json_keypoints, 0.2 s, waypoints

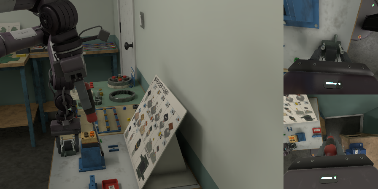R 483 -271 366, 21 0 -98, 7 -100 2, 29. L 367 159 14, 0 -1 -100, -100 -6 0, 57. Base. Camera 539 -1042 646, 10 94 -33, 99 -11 -3
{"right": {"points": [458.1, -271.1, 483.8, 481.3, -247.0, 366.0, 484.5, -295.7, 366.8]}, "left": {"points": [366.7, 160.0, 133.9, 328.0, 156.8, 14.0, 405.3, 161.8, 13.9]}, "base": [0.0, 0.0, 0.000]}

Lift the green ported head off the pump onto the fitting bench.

{"right": {"points": [458.3, -271.3, 483.9, 482.5, -261.3, 366.3, 483.8, -281.4, 366.6]}, "left": {"points": [366.5, 159.4, 133.5, 318.2, 156.2, 13.5, 414.6, 162.9, 13.4]}}
